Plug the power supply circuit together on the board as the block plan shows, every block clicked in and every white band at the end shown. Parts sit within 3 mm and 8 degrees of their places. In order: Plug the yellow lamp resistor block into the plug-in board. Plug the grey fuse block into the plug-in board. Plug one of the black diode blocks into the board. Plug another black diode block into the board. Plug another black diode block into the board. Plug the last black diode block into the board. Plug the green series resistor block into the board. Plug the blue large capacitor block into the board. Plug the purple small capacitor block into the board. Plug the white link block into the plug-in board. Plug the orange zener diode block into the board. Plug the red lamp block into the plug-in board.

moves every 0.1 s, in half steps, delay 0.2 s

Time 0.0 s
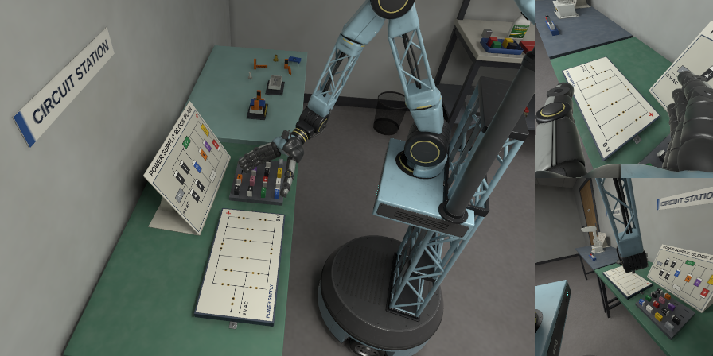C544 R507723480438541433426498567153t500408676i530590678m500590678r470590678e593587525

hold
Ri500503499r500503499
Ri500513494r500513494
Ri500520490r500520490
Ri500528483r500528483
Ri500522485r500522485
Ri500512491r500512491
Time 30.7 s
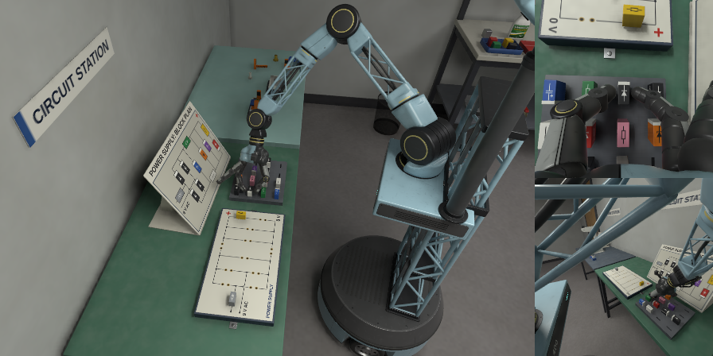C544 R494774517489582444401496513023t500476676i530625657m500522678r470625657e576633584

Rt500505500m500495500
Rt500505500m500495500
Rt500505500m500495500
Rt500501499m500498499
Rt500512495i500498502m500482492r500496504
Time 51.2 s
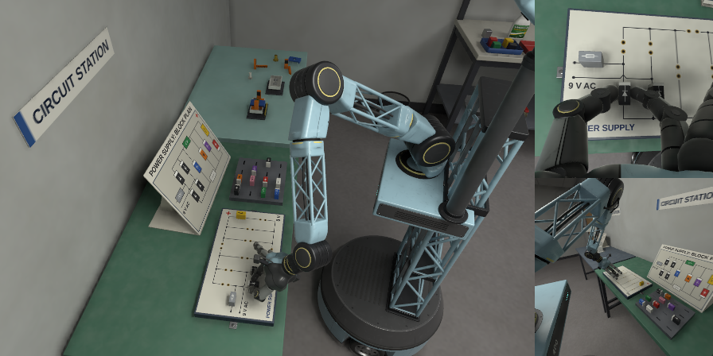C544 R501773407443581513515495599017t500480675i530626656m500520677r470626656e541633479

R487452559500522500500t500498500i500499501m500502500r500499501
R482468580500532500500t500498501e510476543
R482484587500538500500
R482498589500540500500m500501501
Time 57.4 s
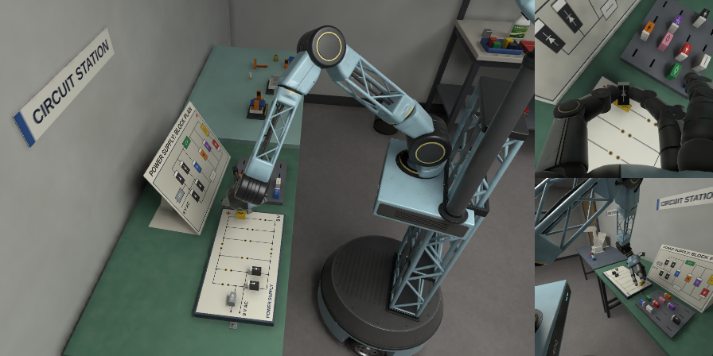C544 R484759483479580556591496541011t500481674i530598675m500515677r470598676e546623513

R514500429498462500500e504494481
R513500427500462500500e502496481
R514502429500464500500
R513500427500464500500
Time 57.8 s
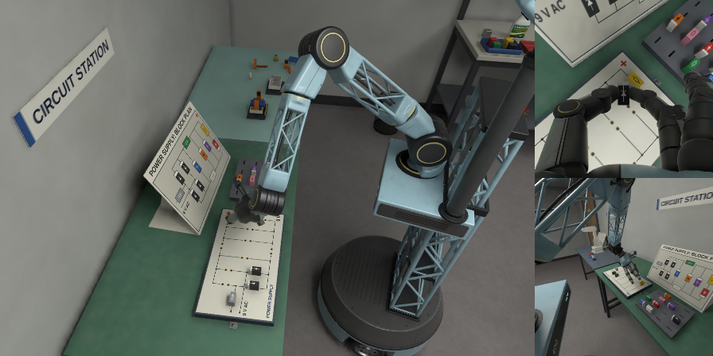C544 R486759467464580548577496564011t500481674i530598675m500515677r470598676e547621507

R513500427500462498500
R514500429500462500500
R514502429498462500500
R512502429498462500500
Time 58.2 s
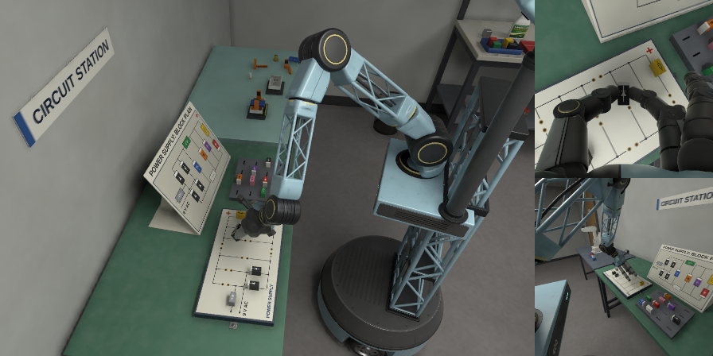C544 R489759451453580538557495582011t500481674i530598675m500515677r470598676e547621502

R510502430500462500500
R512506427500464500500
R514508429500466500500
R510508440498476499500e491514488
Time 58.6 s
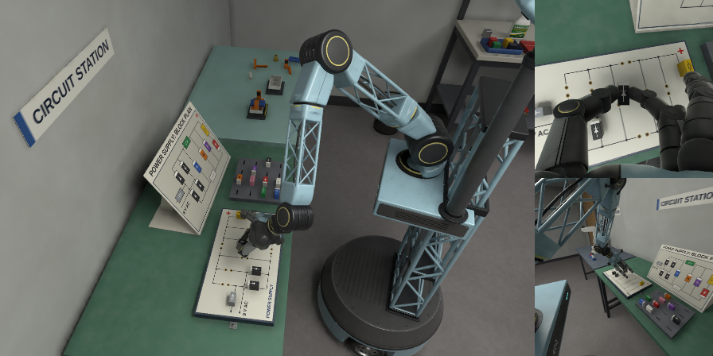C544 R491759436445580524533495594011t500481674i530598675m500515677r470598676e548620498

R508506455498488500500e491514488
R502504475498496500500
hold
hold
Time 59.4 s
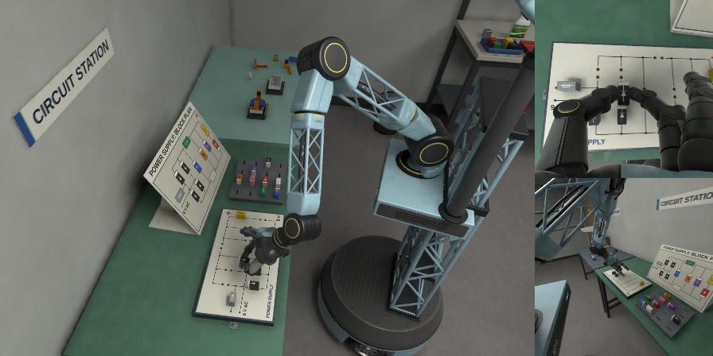C544 R493761422441580513515495599011t500481674i530598675m500515677r470598676e546623494

Ri500517488r500517488
Ri500514489r500514489
hold
hold
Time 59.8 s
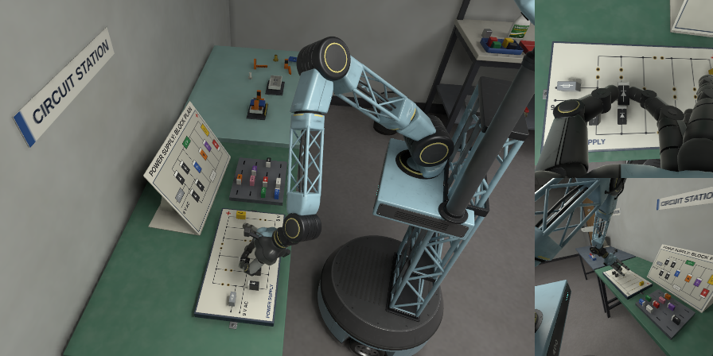C544 R493761422441580513515495599011t500481674i530616664m500515677r470616664e546623494

hold
hold
R484502502
R466506504500498500500
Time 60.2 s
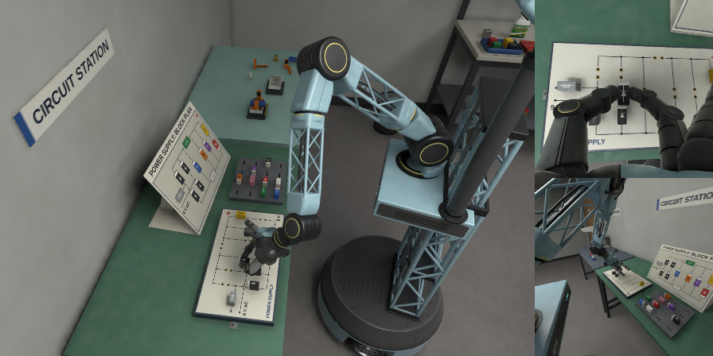C544 R493761422441580513515495599011t500481674i530626656m500515677r470626656e546623494

R448512506
R444514507
R454520505
R468524504
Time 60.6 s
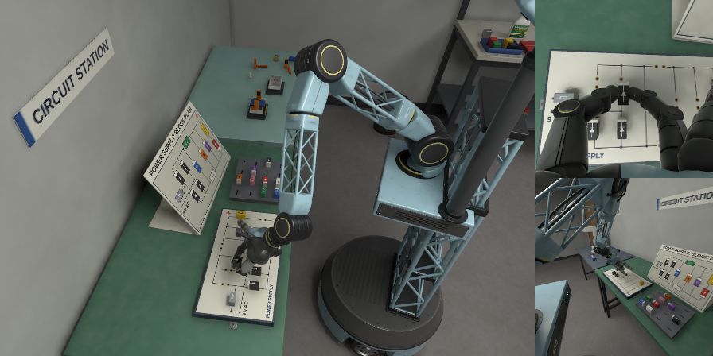C544 R486763423441580513515495599011t500481674i530626656m500515677r470626656e544625495

R484524502
R496524501
R500522500
R500520500
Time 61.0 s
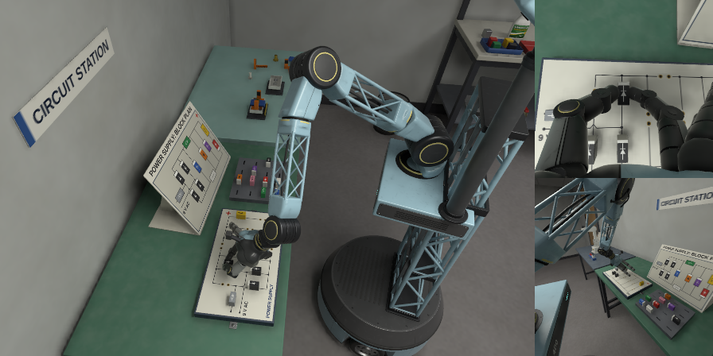C544 R480768423442580512515495599011t500481674i530626656m500515677r470626656e541630495

R500520500
R502522501
R502520500
R502518500
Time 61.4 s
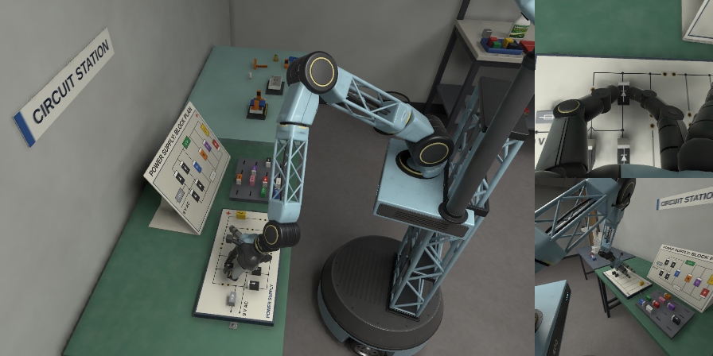C544 R480773423441580512515495599011t500481674i530626656m500515677r470626656e539633494

R500520500
R500516502
R502510501
R502504501
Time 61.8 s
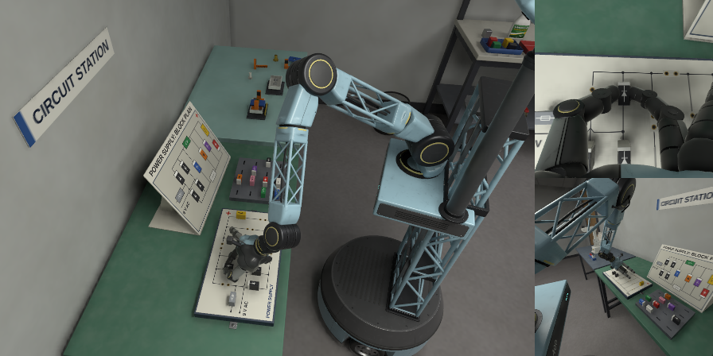C544 R480774423441580512515496599011t500482674i530626656m500516677r470626656e538635493

R502500500
R502496500
R502494500
hold
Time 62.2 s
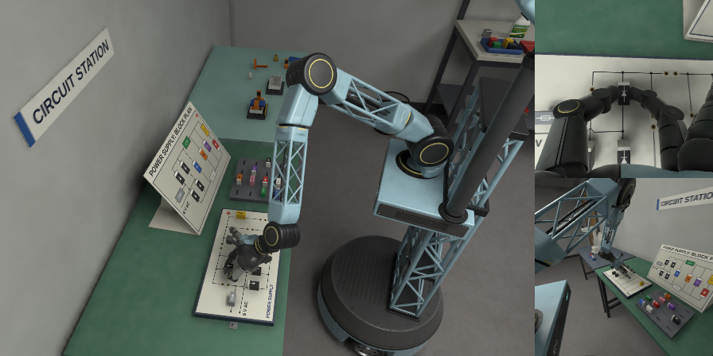C544 R480773423441580512515495599011t500482674i530626656m500516677r470626656e539634493

hold
R502496500t500514494m500476489
R502498500t500500499m500499500
Rt500499500m500501500
R500500500
R500498500t500500499
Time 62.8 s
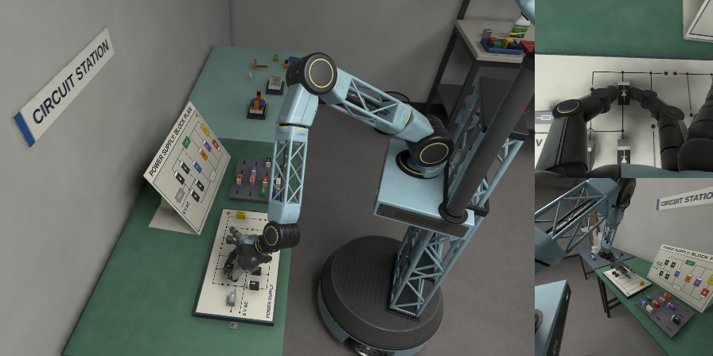C544 R480773423441580512515495599014t500480674i530626656m500517678r470626656e539634493

R500492502t500499500m500500499
R500476502t500498500m500501499
R502460508500498500500t500498500
R508450535500490500500m500501500e527454545
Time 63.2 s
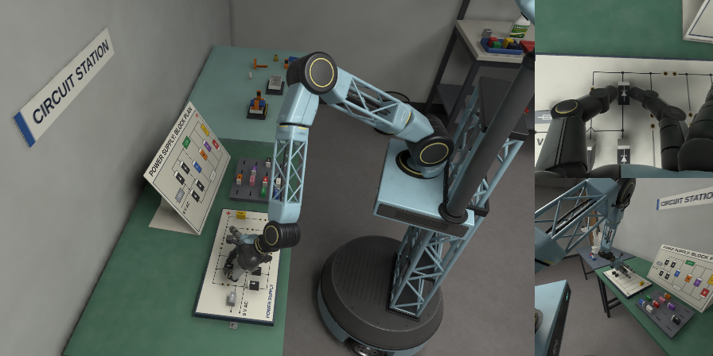C544 R480772423441580512514495599017t500479674i530626656m500519678r470626656e539634493

R516450568500482500500t500498501i500499500m500503501r500499500e538440575
R521466598500474498500i500499501r500499501e545438596
R524484609500466498500e548446606
R524498609501464498500t500499501m500502500e550452597
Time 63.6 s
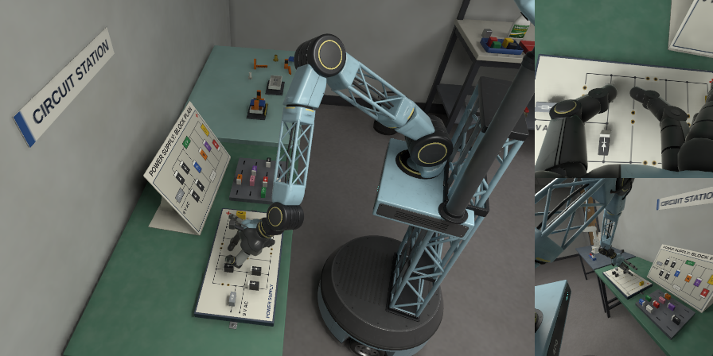C544 R482762432440580507505495600020t500477675i530625656m500520678r470625657e544625502

R525500607500464498500e552458588
R524500599500466498500e548468591
R523500597500468498500e546480598
R521502596500470498500e546488600
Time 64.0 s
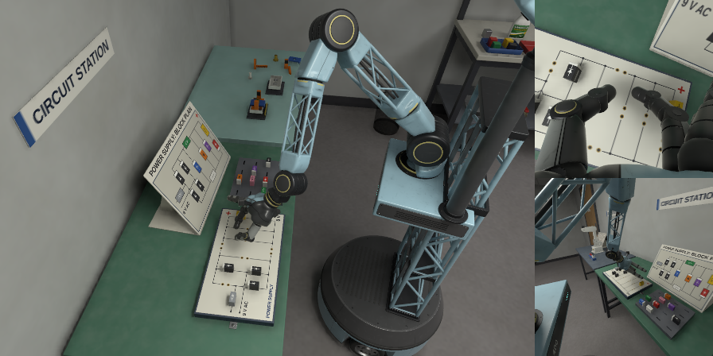C544 R487761454441580492480495598024t500475676i530625657m500522678r470625657e555614522

R520500594500470498500e548492600
R520500592500470498500e552496597
R520502592500470498500
R519502590500470498500
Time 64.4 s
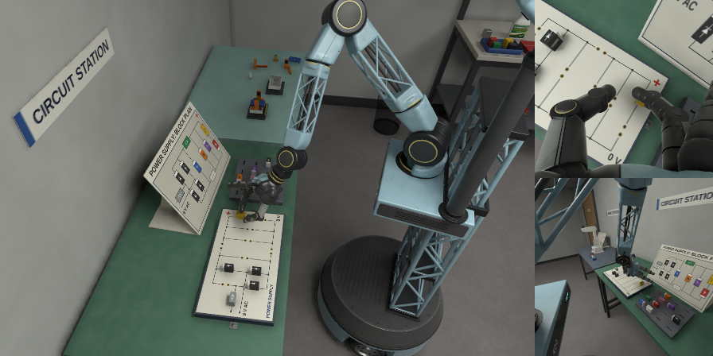C544 R492761473445581479459495591024t500475676i530625657m500523678r470625657e565611542

R520500592500470498500
R520500594500468500500
R519502598500468500500
R521502606500466498500
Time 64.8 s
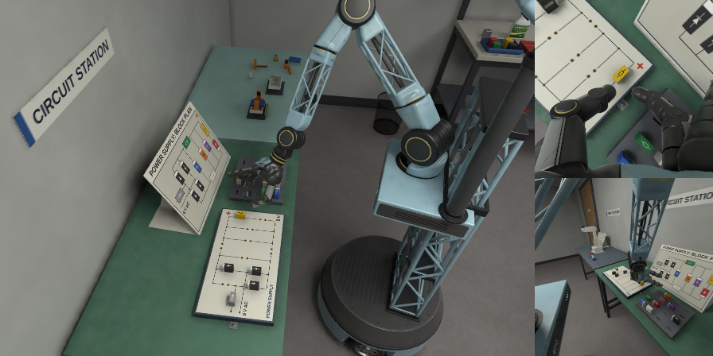C544 R496761492451581468440495580024t500475676i530625657m500523678r470625657e576611560

R522500610500464498500
R522500612500462498500
R522502612500462498500
R520502612500464498500
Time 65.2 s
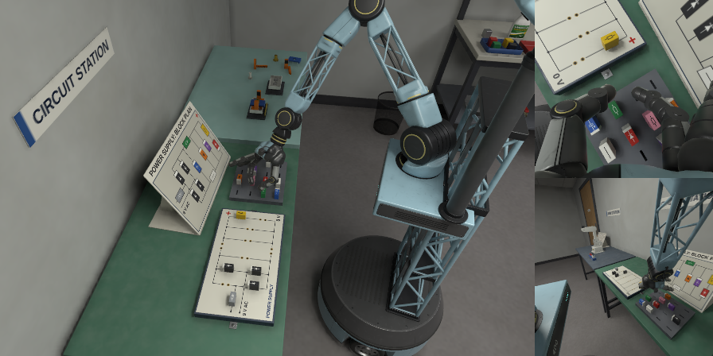C544 R501761514461581457421495562024t500475676i530625657m500523678r470625657e590614578

R521500612500464498500
R522500610500462498500
R522504608501462498500
R519510606501466498500
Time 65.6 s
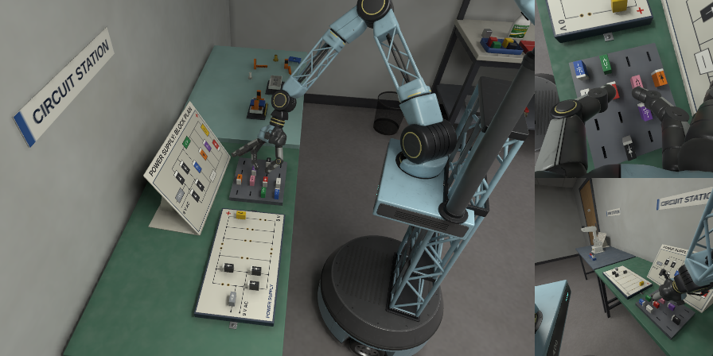C544 R506761537474582448408495538024t500475676i530625657m500523678r470625657e602621591

R517516597501470498500
R514520575500482498500
R510518549500492500500
R503510522
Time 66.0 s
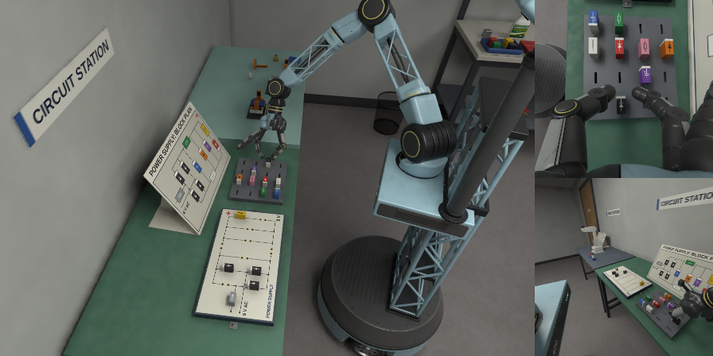C544 R511764558488582444401496516024t500475676i530625657m500523678r470625657e606629599

hold
hold
hold
R501510494
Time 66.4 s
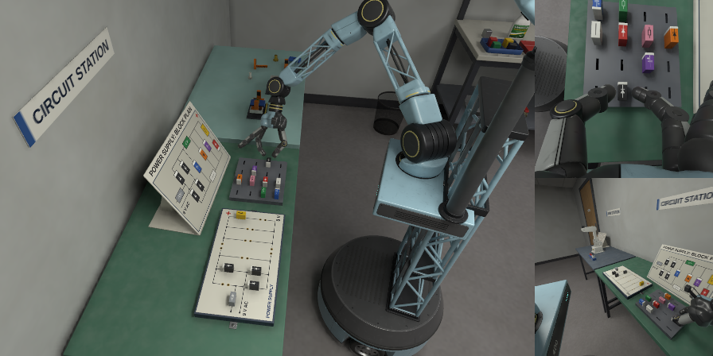C544 R512766563488582444401495514024t500475676i530625657m500523678r470625657e607632602

R500522490
R498532490500500498500
R499534496
R500528500
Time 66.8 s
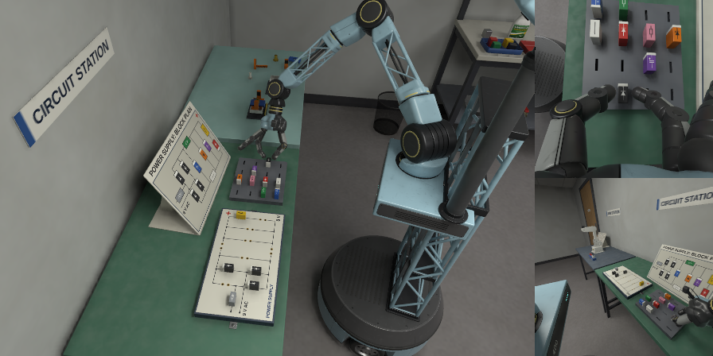C544 R512768561489582444401496514024t500475676i530625657m500523678r470625657e606633602

R500520502
R500512500
hold
hold
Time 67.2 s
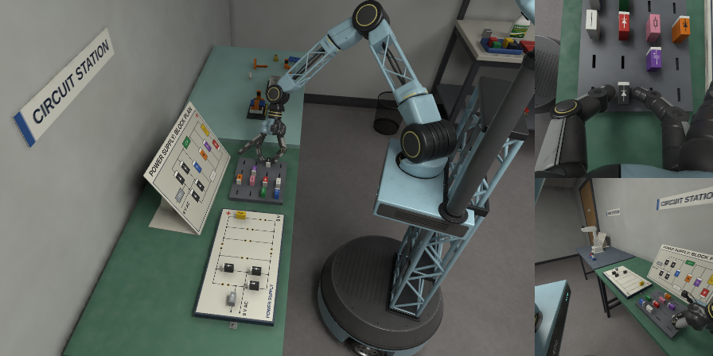C544 R512774561489582444401496514024t500475676i530625657m500523678r470625657e603637604

hold
Rt500503500m500497500
Rt500505500m500495500
hold
Rt500505500m500495500
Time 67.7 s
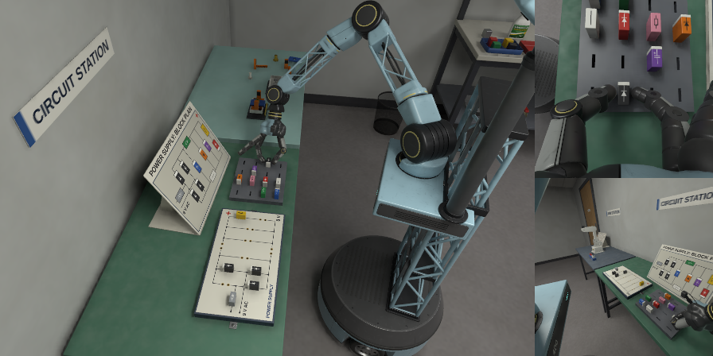C544 R512774561489582444401496514022t500477676i530625657m500522678r470625657e603637604

Rt500505500m500495500
Rt500506498i500499501m500491497r500499501
Rt500517492i500496503m500474487r500496503
Rt500527486i500492506m500459475r500492506
R500490500t500529484i500493506m500456472r500493506
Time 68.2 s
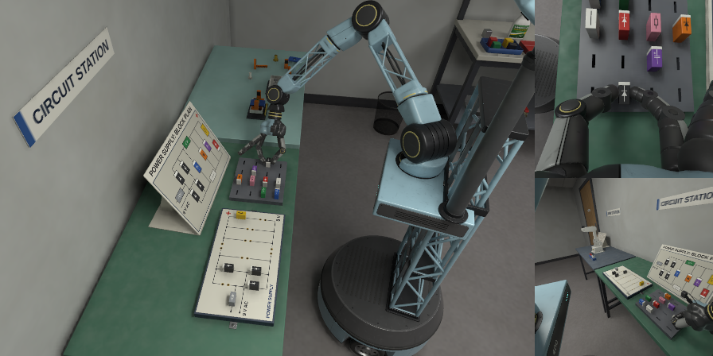C544 R512774561489582444401496514014t500481676i530625657m500518678r470625657e603637604

R500470500t500529485i500492506m500455473r500492506
R499446488i500492506r500492506
R496426468500504500500i500492506r500492506
R494430440500512500500i500492505r500492505
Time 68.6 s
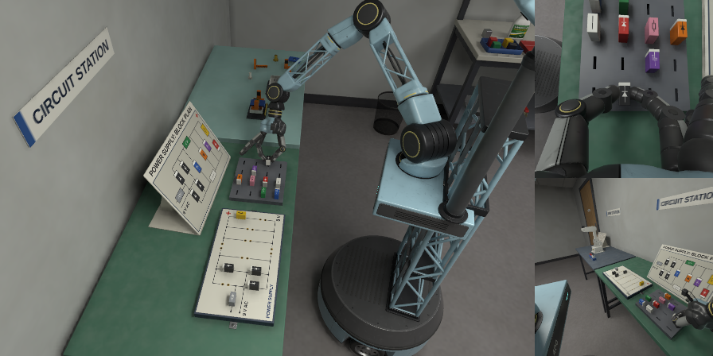C544 R512770561489582444401496514011t500483675i530615665m500517677r470615665e604635603

R491454412500524500500i500492505r500492505
R489480392498532500500
R487494386499536502500i500493504r500493504
R489498385499536502500
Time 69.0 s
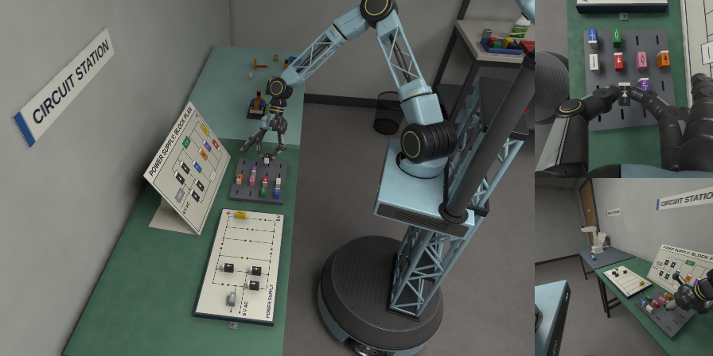C544 R510758547482582446403496526011t500483675i530605671m500517677r470605671e606623595

R489500383500536502500
R487500384500536500500i500497501r500497501
R487502384500536502500
R487502384499536502500i500497501r500497501
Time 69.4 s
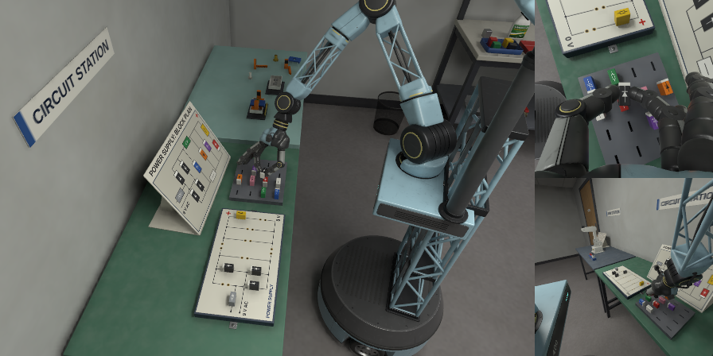C544 R507758523469582452413496550011t500483675i530600674m500517677r470600674e601615585

R489500383499536502500i500496501r500496501
R486500382500536502500
R486500382500536502500e430498432
R487502386500534502500e429512443
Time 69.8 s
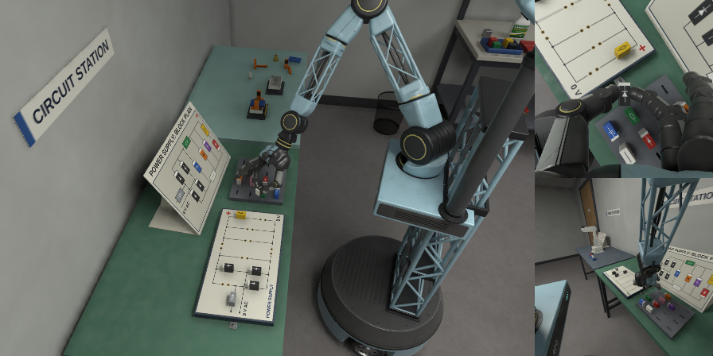C544 R504759499457582462429496571011t500483675i530595676m500517677r470595676e590610572

R490502396500532500500e430516439
R488500398500532500500e429512426
R488500398500530502500e431512418
R489500400500530502500e434514411
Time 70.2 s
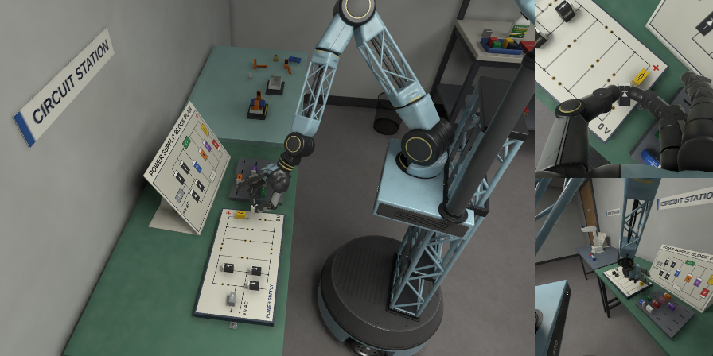C544 R501759477449582474449496586011t500483675i530594676m500517677r470594676e575610558

R487500402500530500500e439518406
R487500402500530500500e442520403
R487500400502530501500e443522400
R488500398502530501500
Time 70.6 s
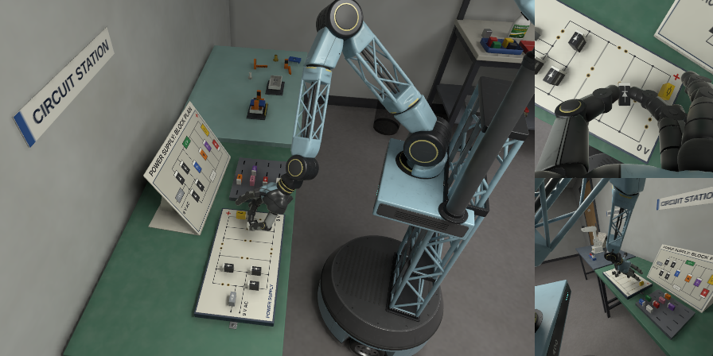C544 R498759456445582485469496595011t500483675i530594676m500517677r470594676e561613540

R488502396500530500500
R487502394500532500500
R487502392500534502500
R486504388500532502500
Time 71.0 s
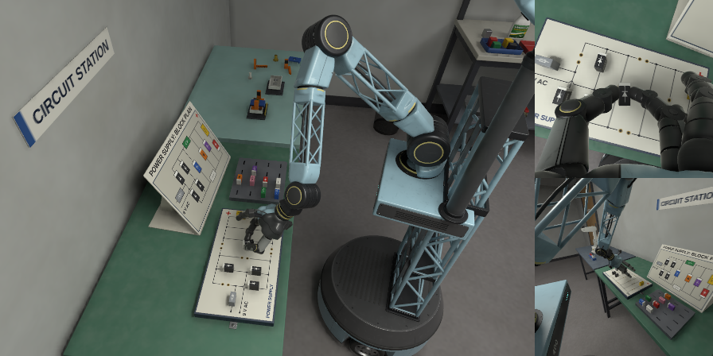C544 R496760436443582498491495599011t500483675i530594676m500517677r470594676e550619519

R487508392500528500500e465554395
R488508414500518500500e473546422
R492506442500508502500e484532448
R495502472e494516475
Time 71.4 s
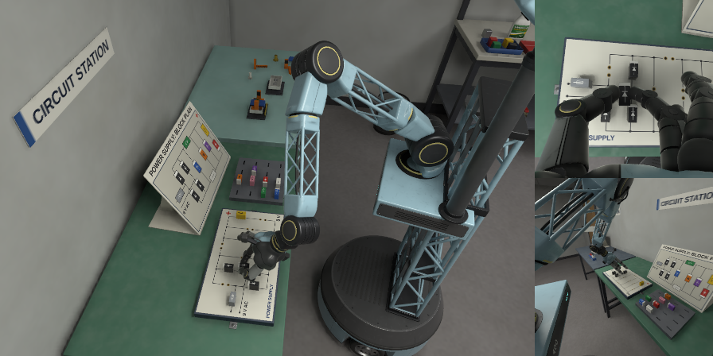C544 R493761413444582511513495599011t500483675i530594676m500517677r470594676e542628496

hold
R500500500
hold
Ri500508497m500455472r500508497
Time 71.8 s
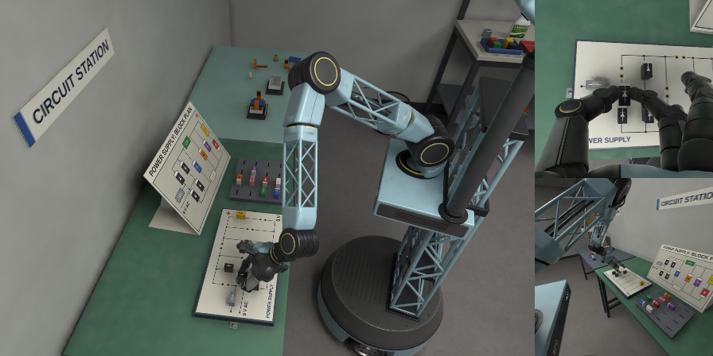C544 R492762408444582513515494599011t500483675i530594676m500517677r470594676e540633489

Ri500517491r500517491
Ri500518490r500518490
Ri500517489r500517489
Ri500516489r500516489
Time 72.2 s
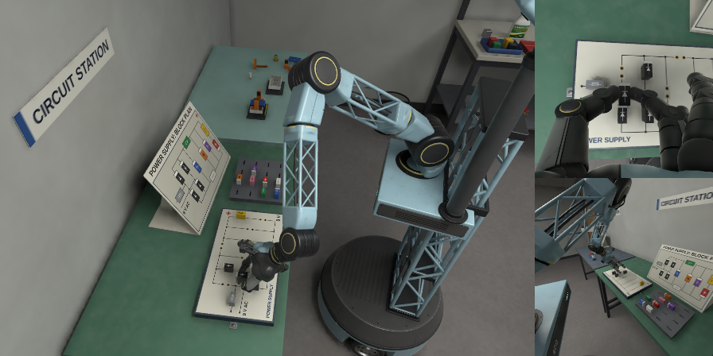C544 R492762408443581513514495599011t500483675i530605671m500517677r470605671e540632489

Ri500513490r500513490
Ri500509493r500509493
hold
hold
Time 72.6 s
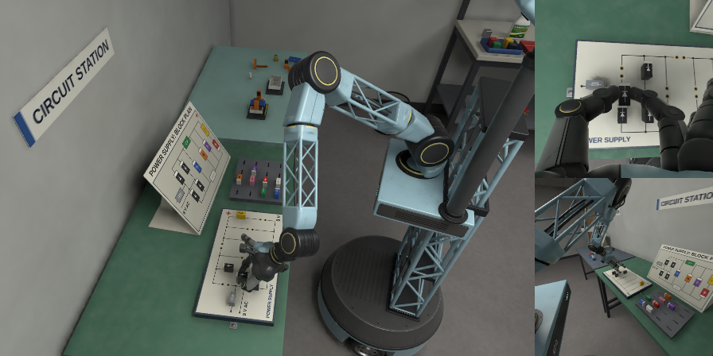C544 R492762408443581513514495599011t500483675i530624658m500517677r470624658e540632489

hold
R482502502
R464504504
R448510506500502498500
R444512507
R452518505
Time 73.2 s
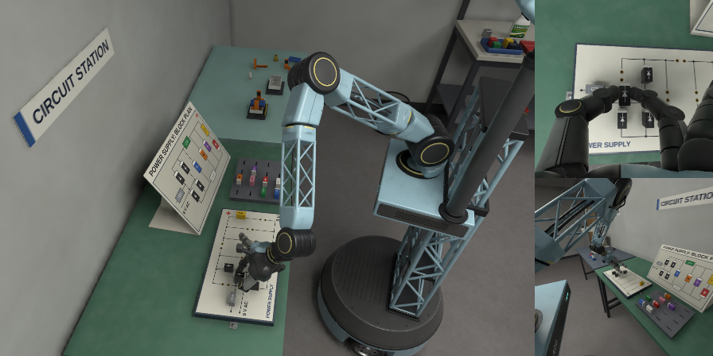C544 R488762408443582513514494599011t500483675i530625657m500517677r470625657e540633490

R466524504
R482524502
R494522501
R500522500
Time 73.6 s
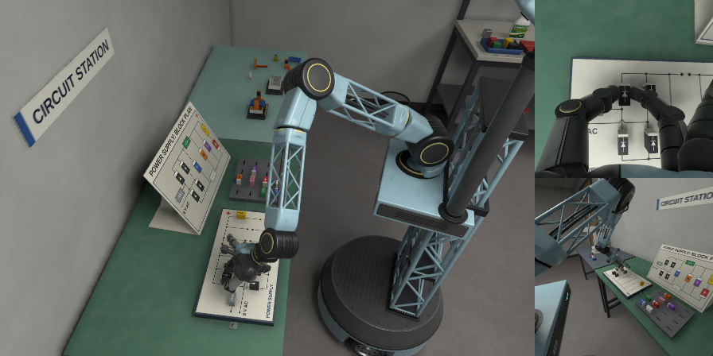C544 R479766409444582513515494599011t500483675i530625657m500517677r470625657e537638490

R502522500500500502500
R500520500
R502520500
R500520500
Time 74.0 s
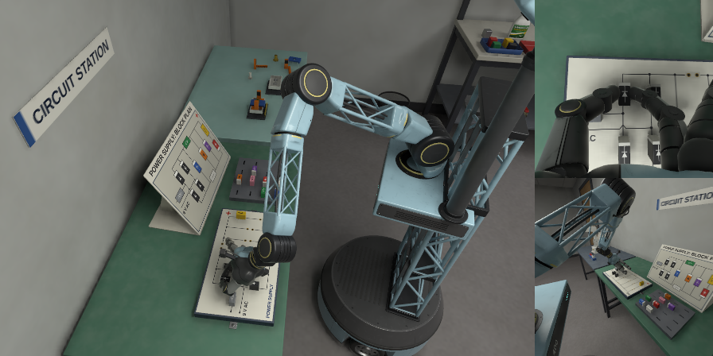C544 R478771409444582513515494599011t500483675i530625657m500517677r470625657e535642489

R500520500
hold
hold
R500510502
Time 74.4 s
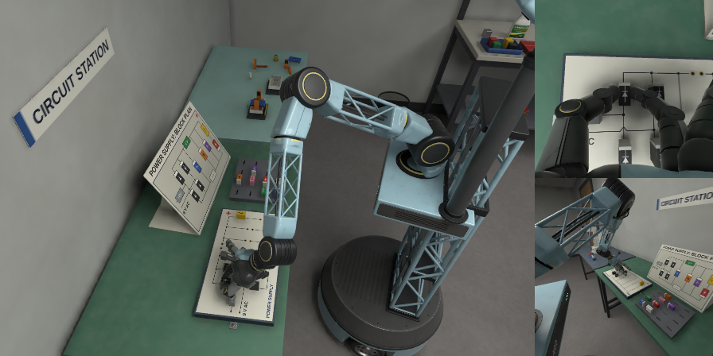C544 R478773409443581513515495599011t500483675i530625657m500517677r470625657e534643488

R500504502
R500498502
R500494500
hold
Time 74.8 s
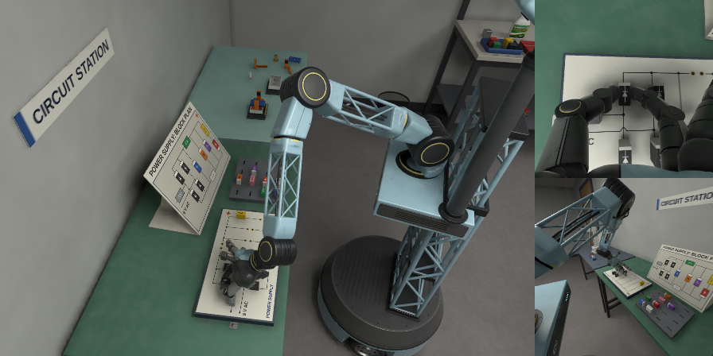C544 R478773409444581513515494599011t500483675i530625657m500517677r470625657e534643488

hold
Rt500515494i500501499m500475489r500501499
R500496500t500500499i500501500m500499500r500501500
R500498500t500499500m500501500r500501500
R500500500
R500498500t500500499
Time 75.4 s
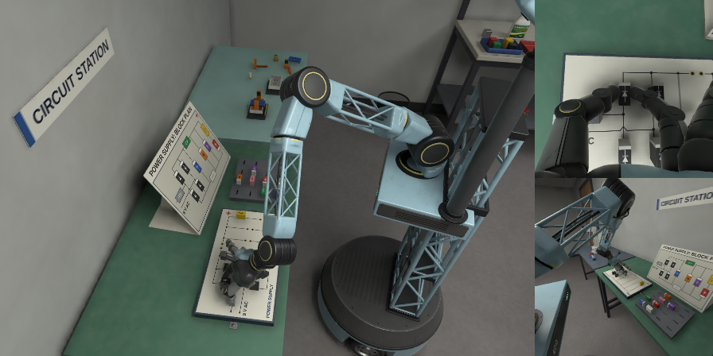C544 R478773409444582513515494599014t500481675i530625657m500518678r470625657e535643488

R500492502t500499500m500500499
R500474502t500497500i500499501m500502500
R503458505500502500500t500497500
R511450528500512500500i500500501m500502500
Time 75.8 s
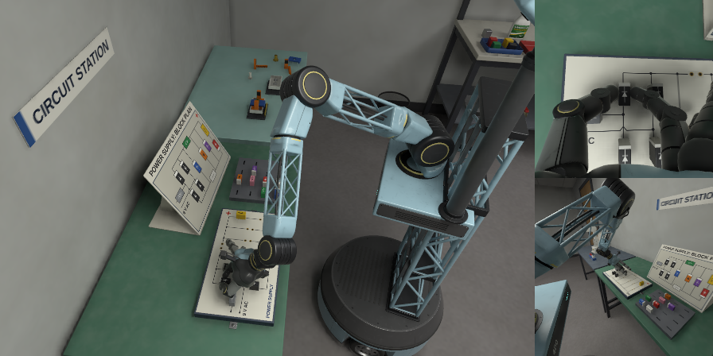C544 R478772410444582513515494599017t500480675i530625656m500520678r470625656e535642488

R515452556500524498500t500498500e516462533
R520468577500534498500m500501500e513470536
R522486583500538498500t500498500r500499500
R524498585500540498500
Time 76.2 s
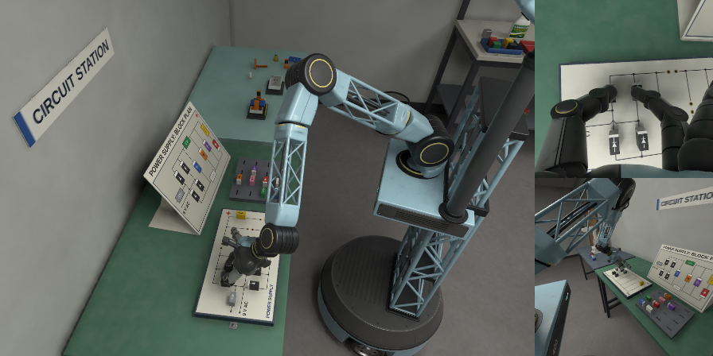C544 R480762417446582519526495596021t500477675i530625657m500522678r470625656e538635492

R524500585500540498500t500499500r500500499
R523500587500542500500t500499501r500505496
R522502585502542500500r500505496
R522502585501540498500
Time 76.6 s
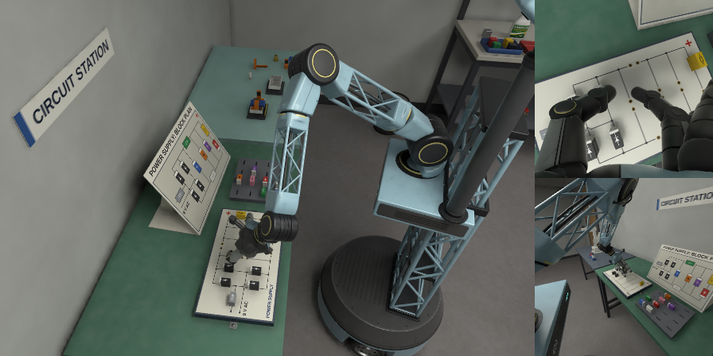C544 R485761435453583532552496586023t500476675i530623658m500522678r470620661e540631499

R523502587500540498500
R523502589500542498500e505496540
R523502587500542498500e503498540
R521502588500540498500
